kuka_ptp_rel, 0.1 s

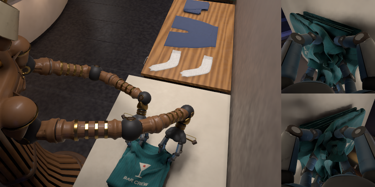R joints 21 88 -121 46 99 -111 -155, 721 -387 889, -59 -43 -69, -80 20 56, 50, tips 0 -34 177, 34 0 179, 0 35 179, -34 0 179. L joints 10 61 -77 78 101 -75 -29, 577 -245 888, -44 -58 -69, -18 81 -56, 48, tips 0 33 178, 35 0 179, 0 -34 179, -34 0 179. Torso joints 301. Base. Camera 326 -988 2131, 25 65 -72, 93 -36 0

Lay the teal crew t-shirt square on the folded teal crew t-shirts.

R: PTP_REL {A1 -0.88, A2 -0.25, A3 0.14, A4 -1.44, A5 -0.08, A6 -0.11, A7 -0.41}
R: GRIP(54.3)
R: SET_thumb({thumb_x 0.0, thumb_y 1.6, thumb_z -0.1})
R: SET_middle({middle_x 0.0, middle_y -2.1, middle_z -0.5})
R: SET_ring({ring_x 1.1, ring_y 0.0, ring_z -0.5})
L: PTP_REL {A1 0.36, A2 0.54, A3 -0.40, A4 -0.24, A5 0.50, A6 0.00, A7 -0.50}
L: GRIP(54.7)
